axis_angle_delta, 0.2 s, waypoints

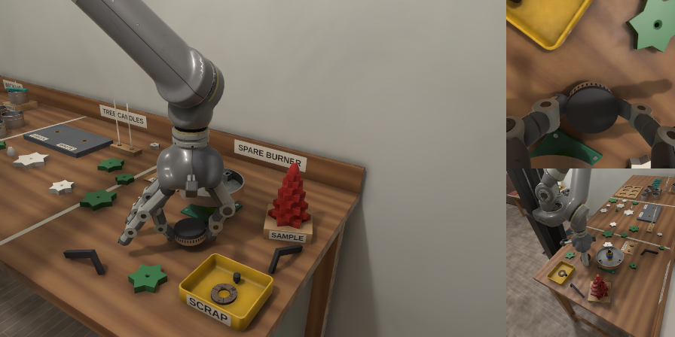R 461 -162 836, -1 2 -100, -68 73 2, 51, tips 0 -38 176, 30 113 166, 0 36 178, -30 113 166. Camera 64 -576 1239, 74 52 -43, 59 -80 5

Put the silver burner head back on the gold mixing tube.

position: 0.3 0.1 3.6; rotation: 0.01 0.04 1.00 1.5; gripper: 3.6; thumb: 0.0 2.0 -0.5; index: 0.0 -0.8 0.5; middle: 0.0 -3.2 -1.0; ring: 0.0 -0.8 0.5
